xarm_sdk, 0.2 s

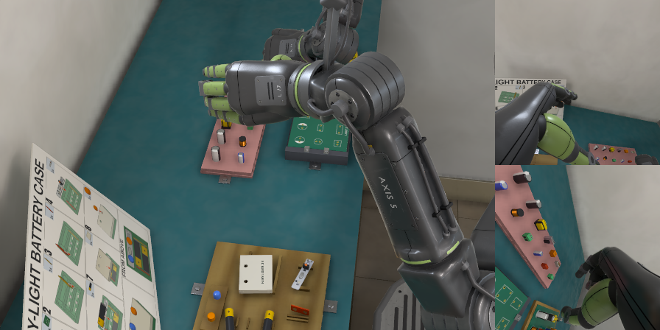R 489 -138 155, -1 -69 -72, 100 0 -1, 33, tips 15 13 124, 15 79 125, 6 44 74, -10 40 66, -22 39 60. L 467 283 462, 22 -81 -55, -96 -27 1, 96, tips 15 12 123, 21 -106 124, 4 -106 125, -13 -107 122, -28 -104 102. Base. Camera 310 992 1022, 17 -69 -71, -98 -19 -5
right.set_servo_cartesian([489.1, -137.8, 154.7, -179.2, 43.9, 90.6])
right.set_gripper_position(290)
right.move_thumb(15.1, 13.4, 124.5)
right.move_index(15.3, 78.7, 125.3)
right.move_middle(5.9, 43.6, 74.2)
right.move_ring(-10.2, 40.4, 65.9)
right.move_little(-21.6, 39.0, 59.7)
left.set_servo_cartesian([466.9, 282.8, 462.3, 178.9, -56.8, -73.5])
left.set_gripper_position(850)
left.move_thumb(15.0, 12.0, 123.1)
left.move_index(21.1, -105.6, 124.2)
left.move_middle(4.0, -106.2, 125.3)
left.move_ring(-12.6, -106.9, 121.5)
left.move_little(-28.1, -104.4, 102.2)
base.move(0.0, 0.0, 0.0)

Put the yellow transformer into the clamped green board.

right.set_servo_cartesian([530.2, -120.4, 129.5, -179.5, 43.3, 90.3])
right.set_gripper_position(264)
right.move_thumb(15.1, 15.4, 124.5)
right.move_index(15.0, 76.5, 125.2)
right.move_middle(5.8, 43.3, 74.9)
right.move_ring(-10.2, 39.7, 65.9)
right.move_little(-20.8, 39.5, 59.4)
left.set_servo_cartesian([466.9, 283.0, 462.3, 178.9, -56.7, -73.5])
base.move(0.1, 0.0, 0.0)
